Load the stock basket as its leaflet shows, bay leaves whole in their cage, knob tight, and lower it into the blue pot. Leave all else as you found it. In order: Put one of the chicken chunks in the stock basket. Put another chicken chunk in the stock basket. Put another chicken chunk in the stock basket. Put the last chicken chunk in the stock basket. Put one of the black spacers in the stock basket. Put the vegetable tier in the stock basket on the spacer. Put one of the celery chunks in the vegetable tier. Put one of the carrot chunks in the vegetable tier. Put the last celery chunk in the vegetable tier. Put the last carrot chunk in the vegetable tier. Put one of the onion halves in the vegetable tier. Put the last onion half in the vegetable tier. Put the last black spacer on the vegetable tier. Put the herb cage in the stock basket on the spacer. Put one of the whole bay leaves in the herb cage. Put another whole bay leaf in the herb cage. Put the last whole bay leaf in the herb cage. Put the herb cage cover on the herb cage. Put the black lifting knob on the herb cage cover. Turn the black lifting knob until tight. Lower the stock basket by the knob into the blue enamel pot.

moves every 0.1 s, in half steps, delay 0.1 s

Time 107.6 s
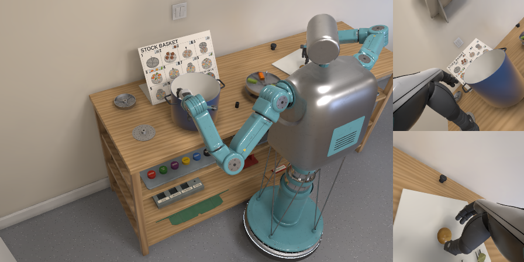C545 R669804711500600499507501600055t515511625i521582625m504582625e729729655 L493758547489594532531534411096t515512623i521394624m504394625e540779491

hold
hold
hold
R499514498
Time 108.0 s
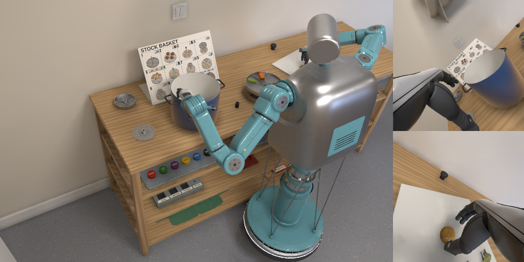C545 R669808712500600500507500600055t515511625i521582625m504582625e727730656 L494758547489594532531534411096t515512623i521394624m504394625e540779491

R499526498
R500528500
R500524500
R499516498
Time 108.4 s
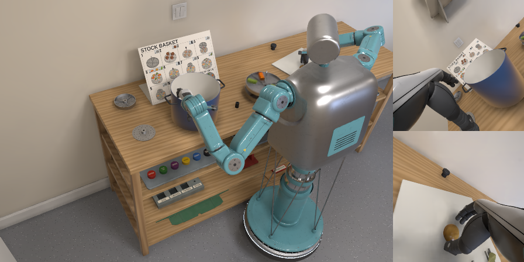C545 R669813712500600500507500600055t515511625i521582625m504582625e726732657 L494758547489594532531534411096t515512623i521394624m504394625e540779491

hold
hold
hold
R501504502501502502500t500507500i500495500m500495500
R501508502
